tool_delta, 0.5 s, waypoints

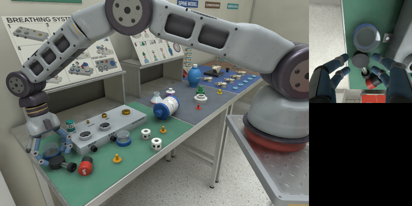R -338 429 513, 16 98 -12, 62 0 79, 55, tips 19 -35 147, 18 35 147, -18 35 147, -18 -35 147. Base. Camera 472, 0 42 91, 100 0 0

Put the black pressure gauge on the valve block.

R500499523500500501482t500510500i500491500m500490500r500510500 B500500500
